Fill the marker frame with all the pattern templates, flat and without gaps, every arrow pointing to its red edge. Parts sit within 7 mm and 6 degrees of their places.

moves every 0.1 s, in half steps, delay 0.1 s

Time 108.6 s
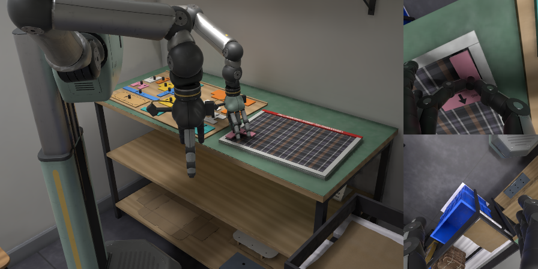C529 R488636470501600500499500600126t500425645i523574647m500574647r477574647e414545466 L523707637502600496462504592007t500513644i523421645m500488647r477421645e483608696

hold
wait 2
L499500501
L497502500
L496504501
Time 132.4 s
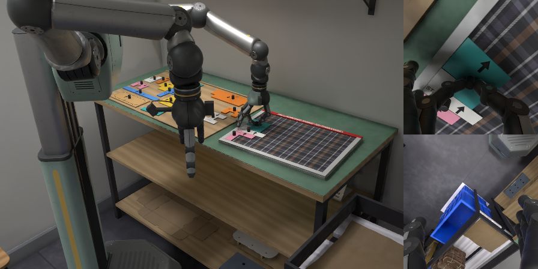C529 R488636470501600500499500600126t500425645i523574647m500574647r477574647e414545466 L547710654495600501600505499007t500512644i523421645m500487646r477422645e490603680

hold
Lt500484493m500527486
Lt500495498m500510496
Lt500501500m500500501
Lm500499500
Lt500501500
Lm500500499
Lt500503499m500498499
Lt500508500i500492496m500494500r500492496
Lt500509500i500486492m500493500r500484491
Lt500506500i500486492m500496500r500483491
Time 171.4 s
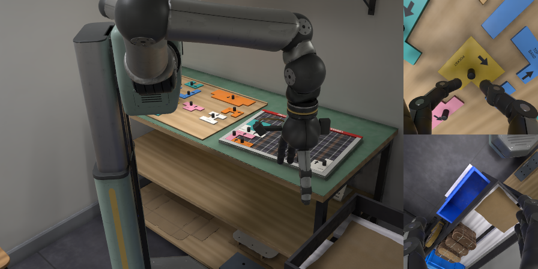C529 R545636442501600500497500600126t500425645i523574647m500574647r477574647e473545435 L451704730499600500507500600025t500522645i523397629m500480646r477398629e404593690

L494516500
L497522500
L500524500
L500520500
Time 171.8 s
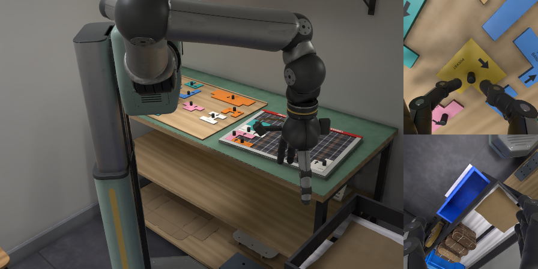C529 R545636442501600500497500600126t500425645i523574647m500574647r477574647e473545435 L451707730499600500507500600025t500522645i523397629m500480646r477398629e405594690

L497514500
hold
hold
Lt500499500m500501500
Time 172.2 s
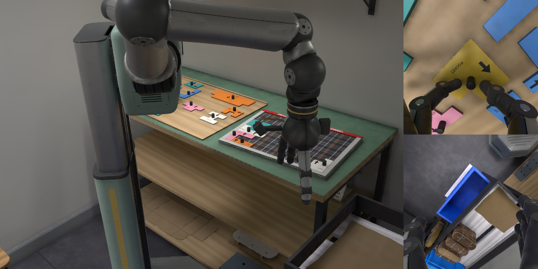C529 R545636442501600500497500600126t500425645i523574647m500574647r477574647e473545435 L451710730499600500507500600025t500522645i523397629m500480646r477398629e406595691

Lt500495500m500505500
hold
L499500499m500505500
Lt500495500m500505500
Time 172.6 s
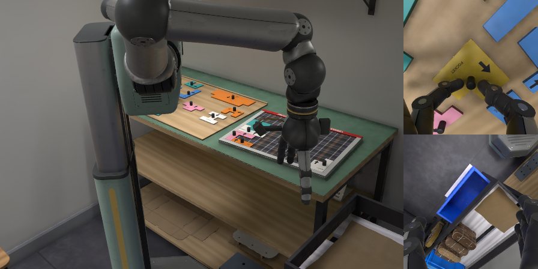C529 R545636442501600500497500600126t500425645i523574647m500574647r477574647e473545435 L451710730499600500507500600018t500518645i523397629m500483647r477398629e406595691

Lt500495500m500505500
Lm500505500
Lt500499500m500501500
Lt500492496i500502501m500513494r500502502
Lt500484492i500505504m500525486r500504504
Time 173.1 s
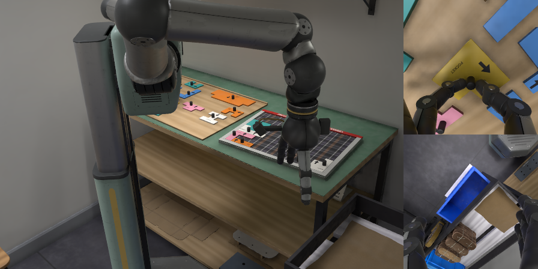C529 R545636442501600500497500600126t500425645i523574647m500574647r477574647e473545435 L451710730499600500507500600011t500515645i523397629m500487647r477398629e406595691

L500498500t500478488i500506505m500533480r500506505
L500490500t500479489i500506505m500532481r500506505
L499482499i500506505r500506505
L499470499t500480490i500506505r500507505e489492491
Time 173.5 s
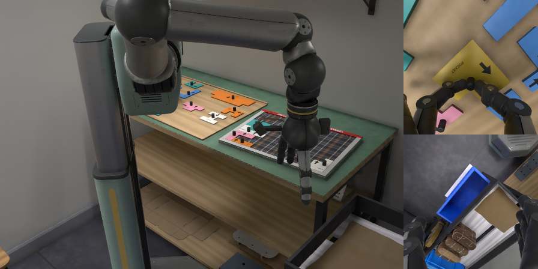C529 R545636442501600500497500600126t500425645i523574647m500574647r477574647e473545435 L451709730499600500507500600007t500513644i523404634m500488646r477404634e406595691

L499458499i500507505
L499456499i500507504r500506504
L500462500i500504503r500507504
L499478501i500505503r500507504
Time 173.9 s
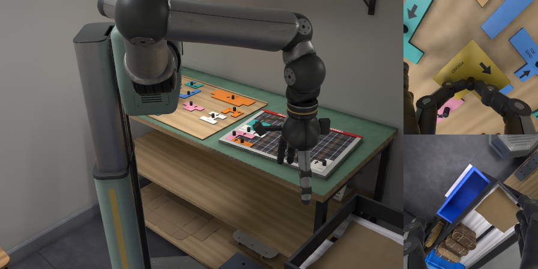C529 R545636442501600500497500600126t500425645i523574647m500574647r477574647e472545436 L451701730499600500507500600007t500513644i523412640m500488646r477411639e404592689

L499492501
Li500502501r500505502
Li500501501r500504502
hold
Li500501500r500504502
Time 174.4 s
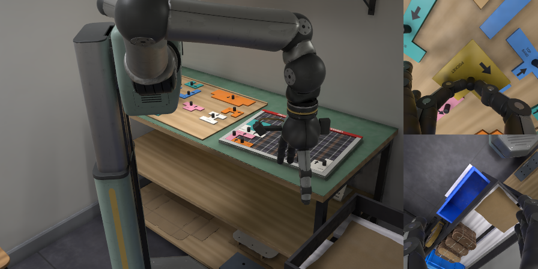C529 R545636442501600500497500600126t500425645i523574647m500574647r477574647e472545436 L451699730499600500507500600007t500513644i523414642m500488646r477419644e403590689

L506494494i500497498
L519488488
L539488477
L562494466500498500500e519512517
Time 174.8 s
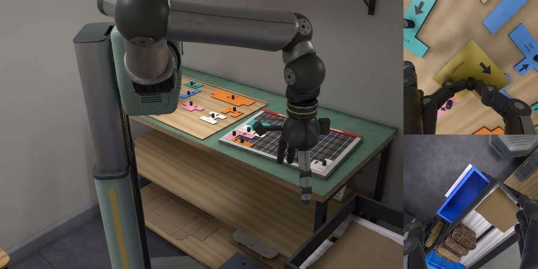C529 R545636442501600500497500600126t500425645i523574647m500574647r477574647e472545436 L454698728499600500507500600007t500513644i523415642m500488646r477422645e404590689

L582498455e531518526
L600498446497496500500e547518538
L607498442e564518544
L610498439497496500500e574520546
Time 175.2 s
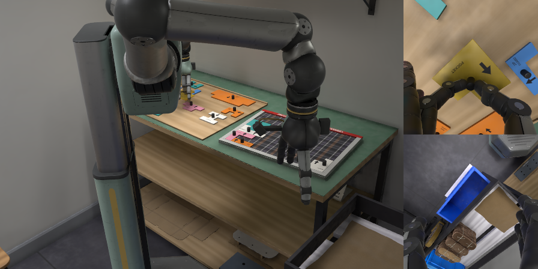C529 R545636442501600500497500600126t500425645i523574647m500574647r477574647e473545435 L473697718499600499504501600007t500513644i523414642m500488646r477422645e411593695

L610498439497496500500e585516549
L609498440499496501500e598512545
L609498440499496501500e604514539
L606498440497496500500
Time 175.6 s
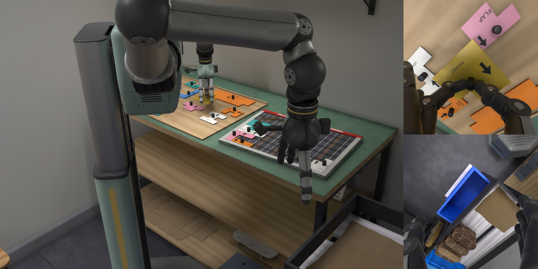C529 R545636442501600500497500600126t500425645i523574647m500574647r477574647e473545435 L498698705498600498501502600007t500513644i523414642m500488646r477422645e430596705

L606498440
L608498439497498500500
L607498442497496500500
L609498440
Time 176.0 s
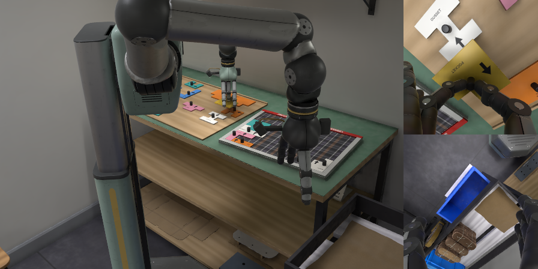C529 R545636442501600500497500600126t500425645i523574647m500574647r477574647e472545435 L523698692498600497499503600007t500513644i523414642m500488646r477422645e455598711

L603498443500496500500
L599498447500496500500
L587498453
L576496458499498499500e584500475
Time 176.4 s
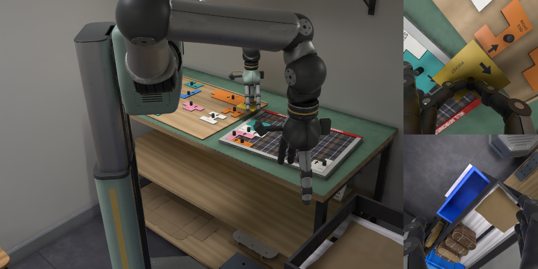C529 R546636442501600500497500600126t500425645i523574647m500574647r477574647e472545435 L546698680498600496496504600007t500513644i523414642m500488646r477422645e481599708

L559498466e568496476
L547498474499498499500
L534504481
L522514488
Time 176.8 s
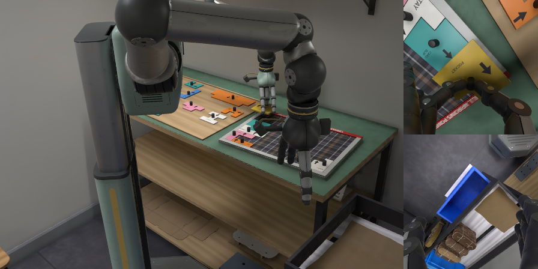C529 R545636442501600500497500600126t500425645i523574647m500574647r477574647e472545435 L559698673498600495495504600007t500513644i523413642m500488646r477422645e497598703

L510522493500500500500
L501526499
L499526499
L496526501
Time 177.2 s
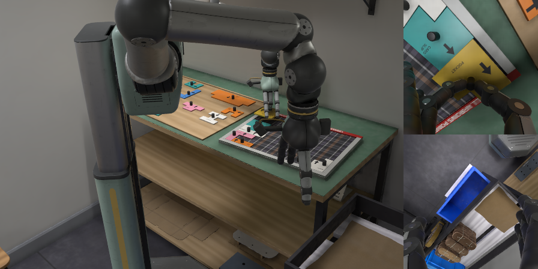C529 R545636442501600500497500600126t500425645i523574647m500574647r477574647e472545435 L561703672498600495495505600007t500513644i523413642m500488646r477422645e501600701

L499516501
hold
L497500500
hold
hold
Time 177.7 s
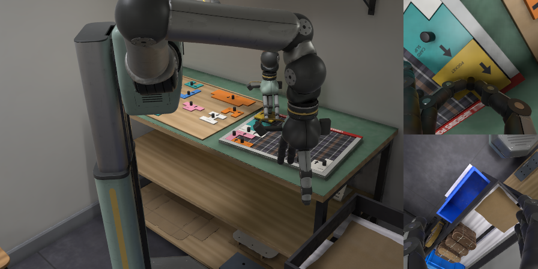C529 R545636442501600500497500600126t500425645i523574647m500574647r477574647e472545435 L561706672498600495495504600007t500513644i523413642m500488646r477422645e502602701

hold
hold
L497496500
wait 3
L499500501501498501500
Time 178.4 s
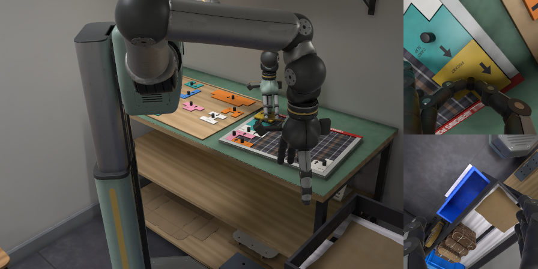C529 R545636442501600500497500600126t500425645i523574647m500574647r477574647e472545435 L561706672498600495495504600007t500513644i523413642m500488646r477422645e501602701

L501502501
L501504501
L500502500500498500500
L499504501
